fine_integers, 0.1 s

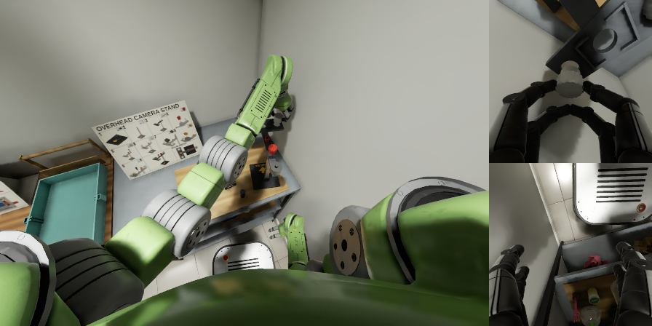R 217 -250 647, 0 0 -100, 0 100 0, 126, tips 18 -74 147, 18 74 147, -18 74 147, -18 -74 147. L 639 -239 1157, 29 -28 -91, 70 71 0, 32, tips 18 23 146, 18 -25 147, -18 -5 140, -18 4 140. Base. Head -7 59. Camera 101 -12 1660, 51 -6 -86, -13 -99 0
21682,-25014,64692,-4,-31387,-27,12610,1843,-7387,14666,1842,7373,14670,-1842,7374,14669,-1842,-7371,14671,63859,-23922,115692,10382,25428,-2144,3182,1796,2261,14639,1842,-2521,14687,-1842,-485,14014,-1842,449,14036,0,0,0,-1275,10240

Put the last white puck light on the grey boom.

21649,-24974,64712,-4,-31390,-30,12610,1843,-7381,14669,1842,7362,14675,-1842,7362,14674,-1842,-7362,14675,64143,-24232,115419,10258,25329,-2208,1731,1817,-1577,12491,1842,2797,11297,-1842,2555,11852,-1842,-2598,11864,12,-14,-3,-1277,10240
